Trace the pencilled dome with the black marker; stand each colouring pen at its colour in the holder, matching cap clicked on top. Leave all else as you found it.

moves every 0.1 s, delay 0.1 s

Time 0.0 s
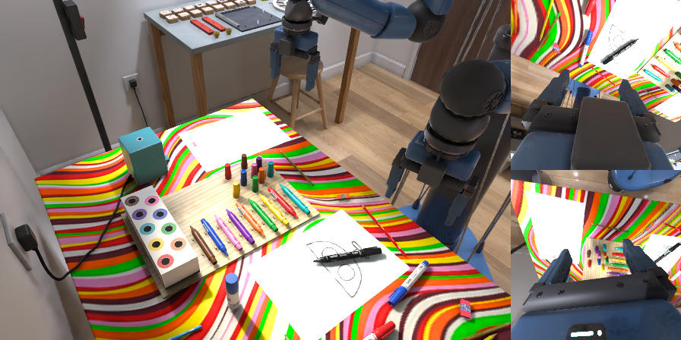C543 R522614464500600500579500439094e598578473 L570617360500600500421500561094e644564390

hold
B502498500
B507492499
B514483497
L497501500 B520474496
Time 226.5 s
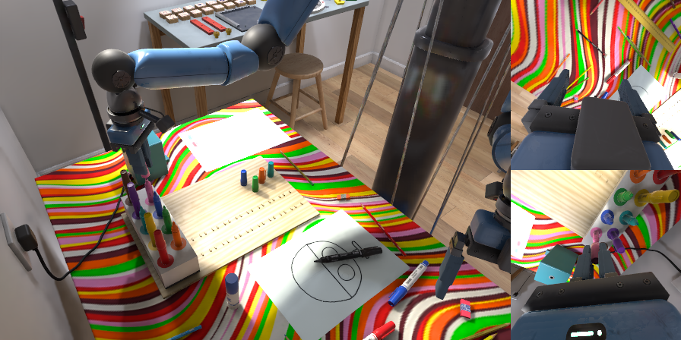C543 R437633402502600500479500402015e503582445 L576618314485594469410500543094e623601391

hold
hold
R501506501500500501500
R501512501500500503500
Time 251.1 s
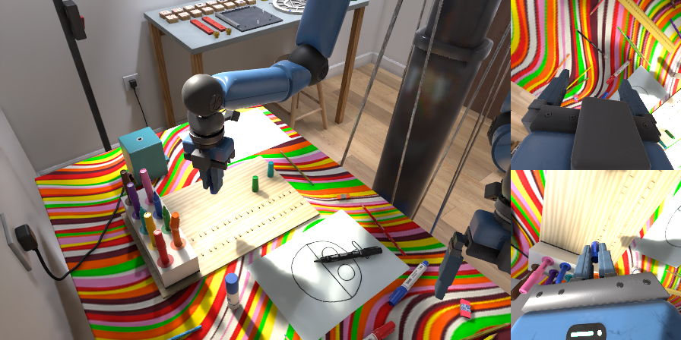C543 R474641396500600500593500464015e529597454 L576618314485594469410500543094e623601391

R480470458499493500500
R479470457500494500500
R480472459500494500500
R484481467499495500500
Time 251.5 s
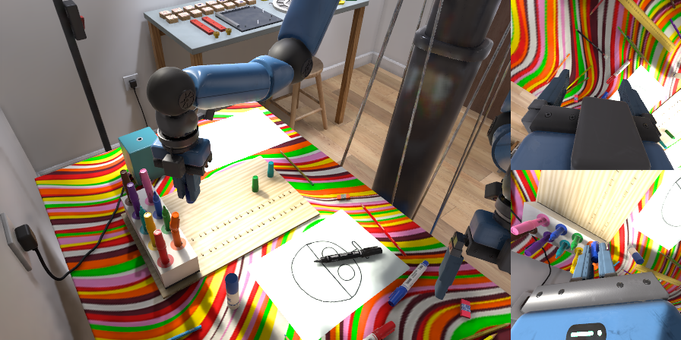C543 R464628377500600500597500474015e517587438 L576618314485594469410500543094e623601391

R489490476499496501500
R494496488
R498498497500499500500
hold
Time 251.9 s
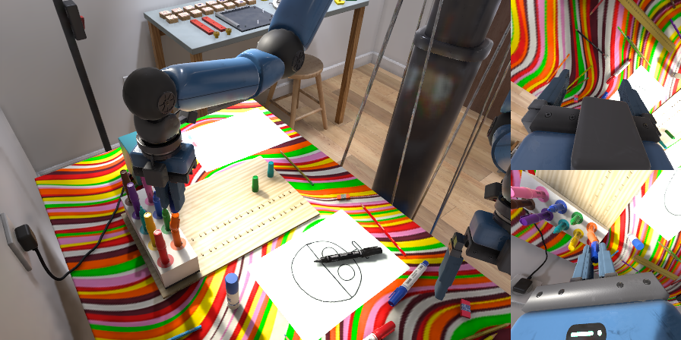C543 R460624368500600500598500479015e511578429 L576618313485594469410500543094e623601391

hold
R500504500
R499507500
R499507500
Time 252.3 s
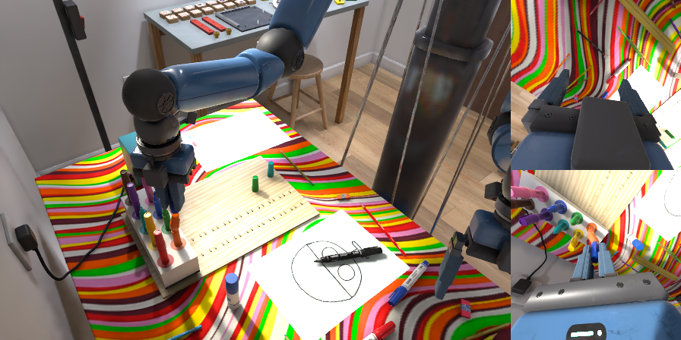C543 R460625368500600500598500479015e511578429 L576618314485594469410500543094e623601391

R500506501
R499504503
R497503505
R497506504500500499500
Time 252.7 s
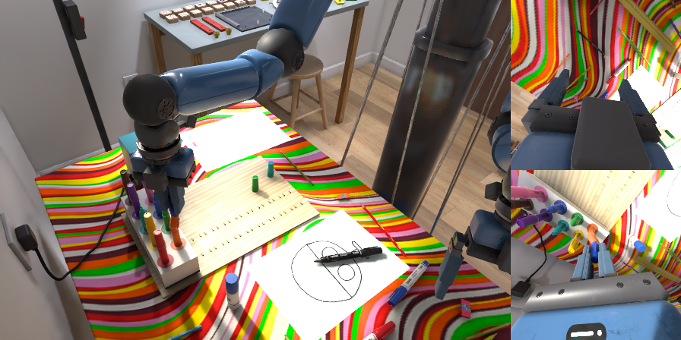C543 R459627369500600500598500479015e511578429 L576618314485594469410500543094e623600391

R497508503500500498500
R498512503500500497500
R498516503500500497500
R498519503
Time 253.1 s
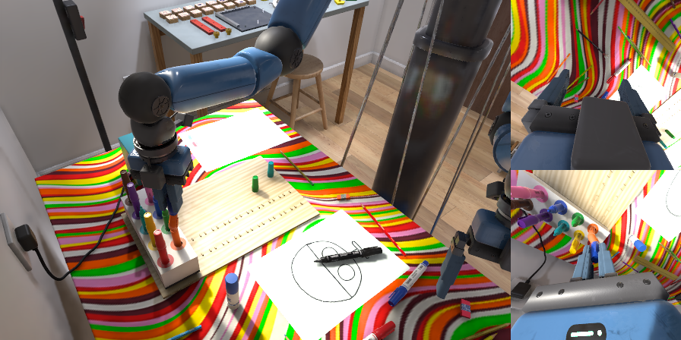C543 R459627369502600498598498479015e509578429 L577618314485594469410500543094e623600391

R497522504501500497500
R497523504
R496523504501501497500
R495524504501501497500
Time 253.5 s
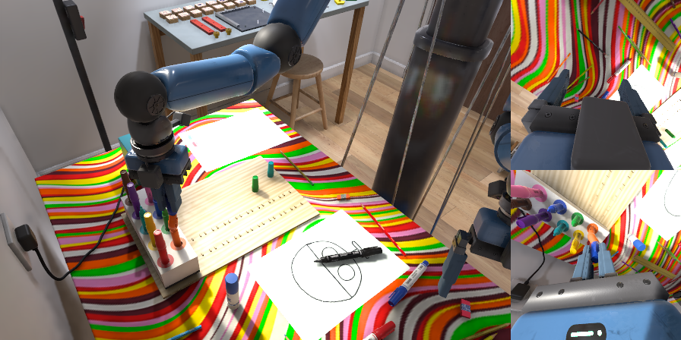C543 R458627369504600497598495480015e508577429 L577618314485594469410499543094e623600391

R494524505501500497500
R494524505501500497500
R494524505
R494524505502500498500
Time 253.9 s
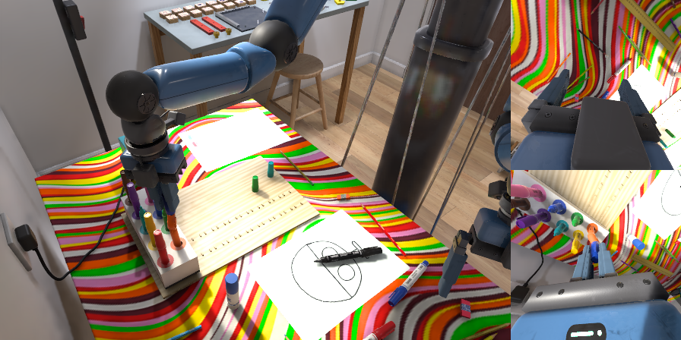C543 R457627369508600496598492479015e506575429 L577618314485594469410499543094e623600391

R495525505
R496525505
hold
hold
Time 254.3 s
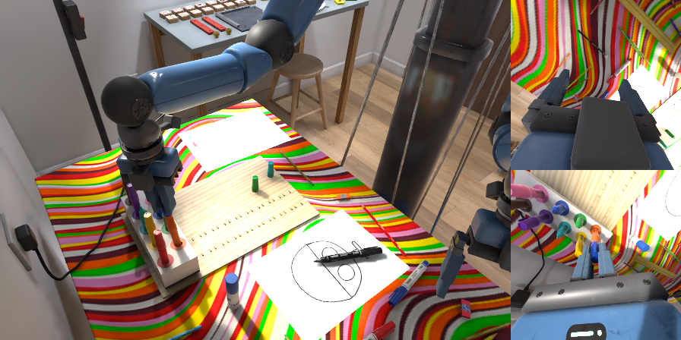C543 R455630370509600497597491480015e505575429 L576618314485594469410500543094e623601391

hold
hold
R500514502
R500515502
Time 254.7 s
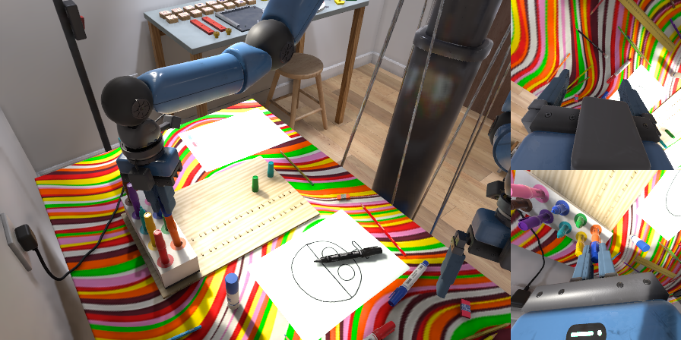C543 R455630370508600497597491479015e505575429 L576618314485594469410500543094e623601391

R501518502501500500500
R502521502501500501500
R502522502
R502521501502500501500
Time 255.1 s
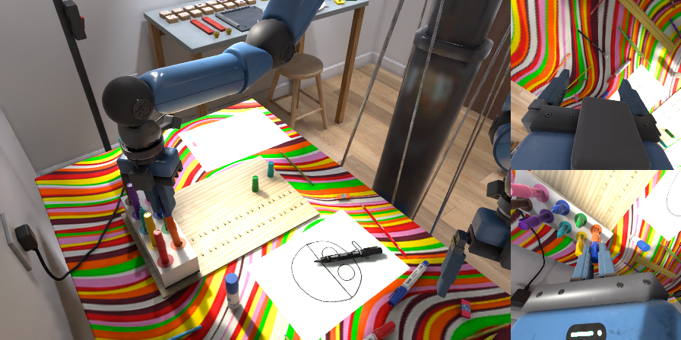C543 R455630370507600497598492480015e505575429 L577618314485594469410500543094e623600391

R503514500502501502500
R505506500502501503500
R506503499502500504500
R507501499502500505500
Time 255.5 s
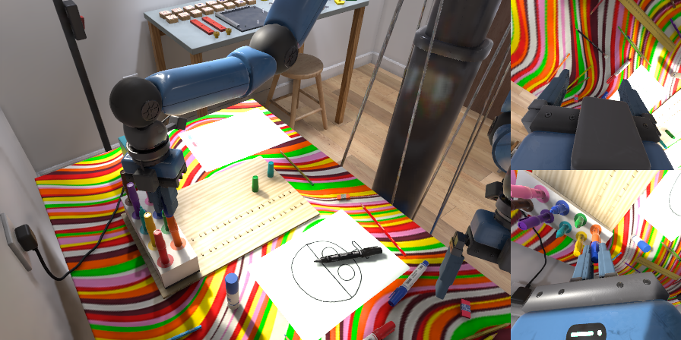C543 R456629370504600498598496479015e507577429 L576618314485594469410500543094e623601391

R506497500
R502494502
R495495508500500499500
R488499517500500498500
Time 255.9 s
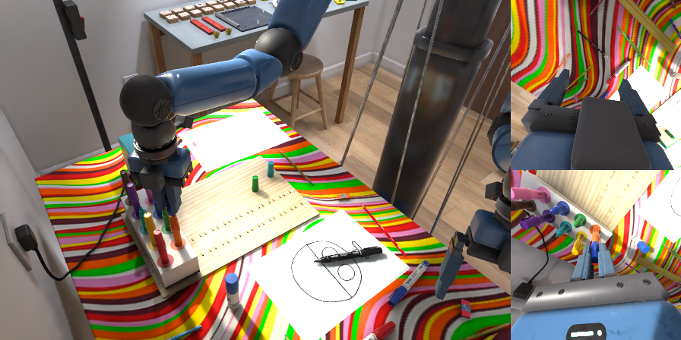C543 R458628370500600500598500479015e510578430 L576618314485594469410500543094e623601391

R481502528499500498500
R476503535499500498500
R477505536500500498500
R480506531500500498500
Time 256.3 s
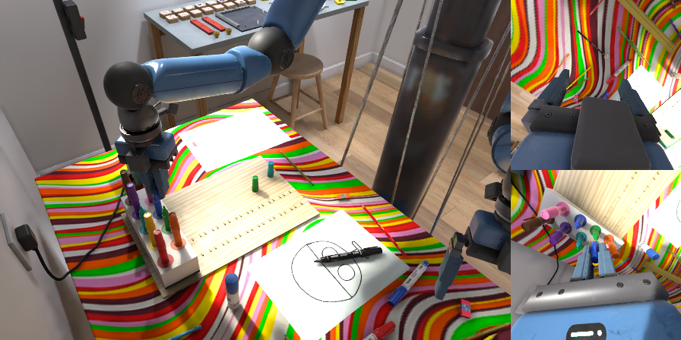C543 R449629383503600499598497479015e507580435 L576618313485594469410500543094e623601391

R486509521
R493510511
R498507504
hold
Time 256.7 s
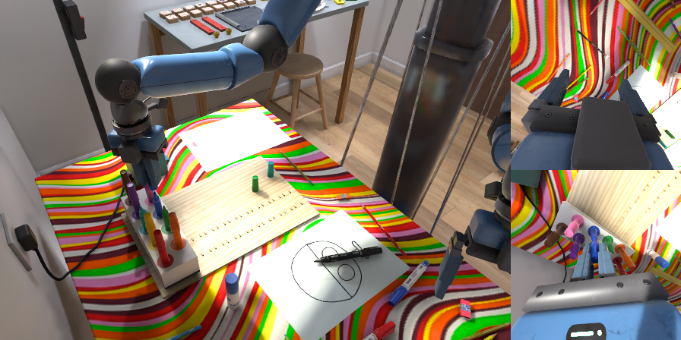C543 R444632390505600499598495479015e504581440 L576618314485594469410500543094e623601391

R500500500
hold
R500501500
R500507500500500503500
R501512499501500505500
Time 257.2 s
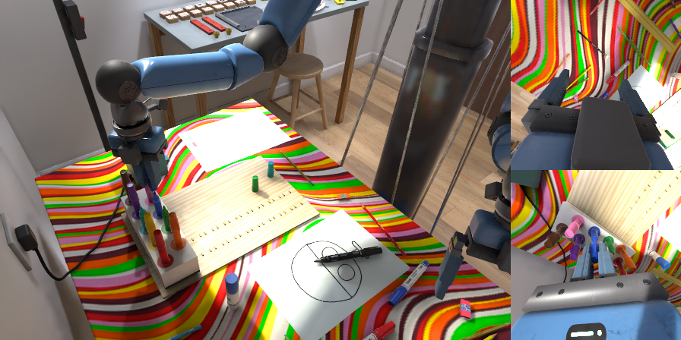C543 R444633391505600499598495479015e504581440 L576618314485594469410500543094e623601391

R501513500
R500510500500500501511
R500507501
hold
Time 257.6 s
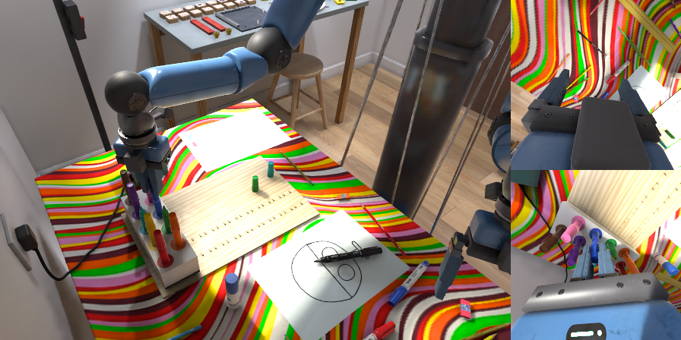C543 R444638391500600500598500479015e506583441 L576618313485594469410500543094e623601391

hold
R501500500
hold
hold
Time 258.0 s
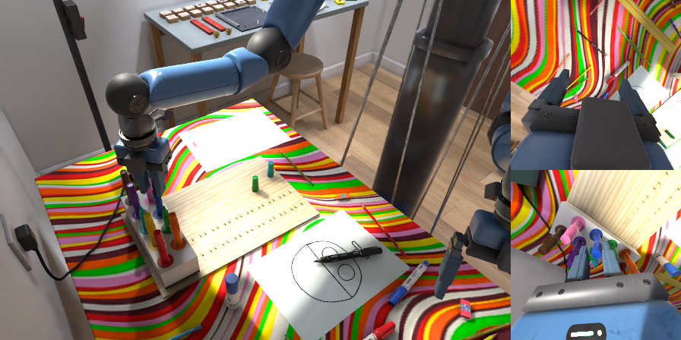C543 R444639391500600500598500479026e506583441 L576618314485594469410500543094e623601391

hold
hold
R500491500
R500482502500499500497
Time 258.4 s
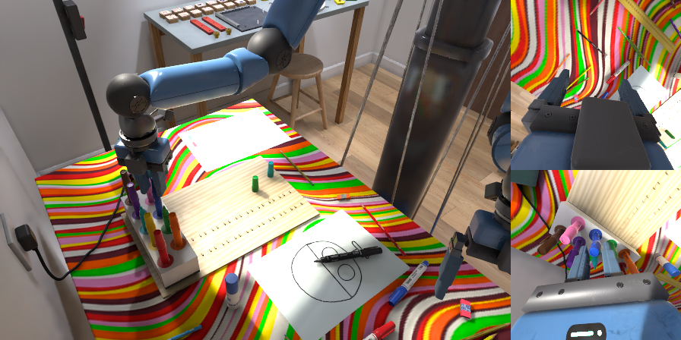C543 R444639391500600500598500479026e506583441 L576618314485594469410500543094e623601391

R501479509500495500500
R504482518500491500500
R511494530500488500500
R518507540501487500500
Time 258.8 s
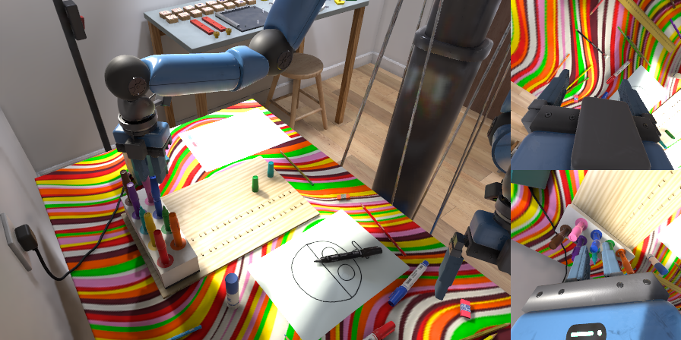C543 R445631395500600500599500486023e507585443 L576618313485594469410500543094e623601391

R526515542501487500500
R532517540500487500500
R535517538500486500500
R535516537500486500500
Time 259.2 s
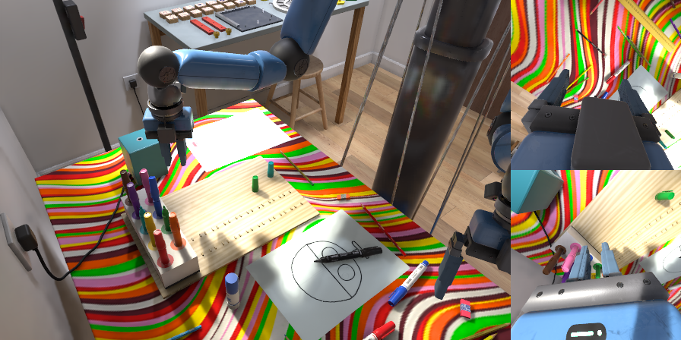C543 R454635410500600500600500503023e520595456 L576618314485594469410500543094e623601391

R535516536501487500500
R536517535501487499500
R541517527500487499500
R546516518500487500500
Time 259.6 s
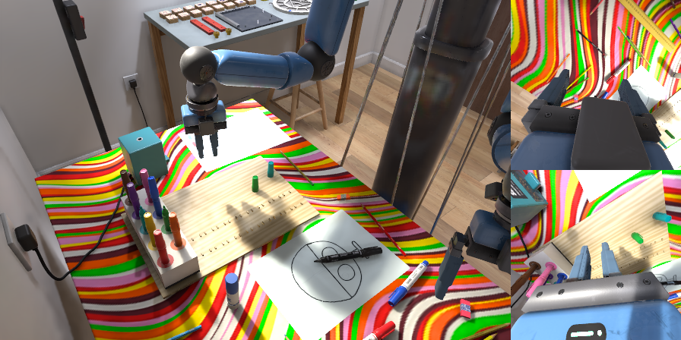C543 R471643428500600500596500527023e538601469 L576618314485594469410500543094e623601391

R549515513500486500500
R551515511500486500500
R550516510500487500500
R547516510500487500500
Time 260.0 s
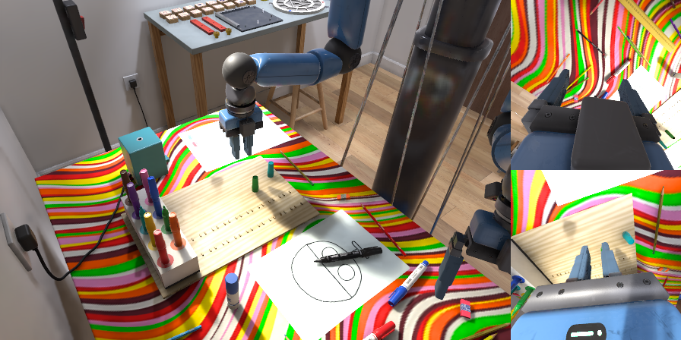C543 R493650434500600500589500546023e557602481 L576618314485594469410500543094e623601391

R535515509500489499500
R522514508500492499500
R510509504
R502503501500499500500
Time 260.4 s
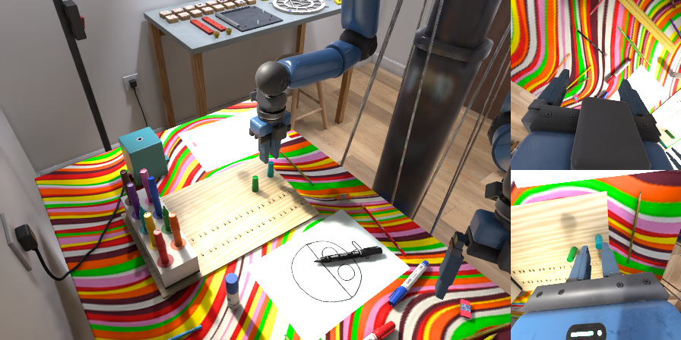C543 R509657438500600500580500560023e568599492 L576618314485594469410500543094e623601391

R500500500
hold
hold
hold
